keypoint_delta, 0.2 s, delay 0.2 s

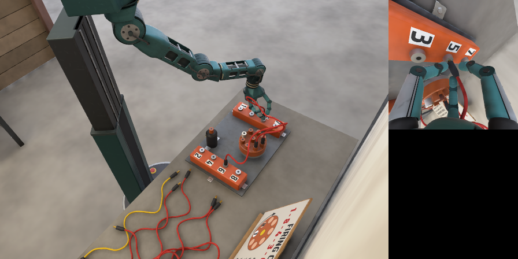R 247 1078 969, 37 81 -46, 64 -58 -50, 28, tips 0 -21 153, 19 11 153, -21 12 154. Base. Camera 1180, -6 77 64, 100 8 0

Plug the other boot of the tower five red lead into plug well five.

R502491502506498505489503498t500500500i500500500m503499499 B500500500
